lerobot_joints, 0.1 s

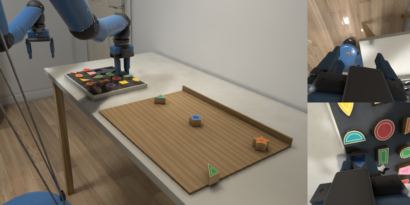R joints -30 34 56 0 -90 128, 557 64 35, 0 0 -100, -99 14 0, 34. L joints 40 2 109 0 -111 20, 355 447 68, 0 0 -100, 87 -50 0, 94. Torso joints 710. Base. Camera -227 -974 462, 63 66 -41, 73 -68 2
{"right_j1.pos": -30.3, "right_j2.pos": 34.5, "right_j3.pos": 55.6, "right_j4.pos": 0.1, "right_j5.pos": -90.0, "right_j6.pos": 128.4, "right_grip.pos": 36, "left_j1.pos": 40.1, "left_j2.pos": 2.0, "left_j3.pos": 109.0, "left_j4.pos": 0.1, "left_j5.pos": -110.9, "left_j6.pos": 20.2, "left_grip.pos": 100, "t1.pos": 709.8, "forward.pos": 0.0, "left.pos": 0.0, "turn_left.pos": 0.0}

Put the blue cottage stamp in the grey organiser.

{"right_j1.pos": -30.3, "right_j2.pos": 34.4, "right_j3.pos": 55.6, "right_j4.pos": 0.1, "right_j5.pos": -89.9, "right_j6.pos": 128.4, "right_grip.pos": 42, "left_j1.pos": 40.1, "left_j2.pos": 2.0, "left_j3.pos": 109.0, "left_j4.pos": 0.1, "left_j5.pos": -110.9, "left_j6.pos": 20.2, "left_grip.pos": 100, "t1.pos": 709.8, "forward.pos": 0.1, "left.pos": 0.1, "turn_left.pos": 0.0}
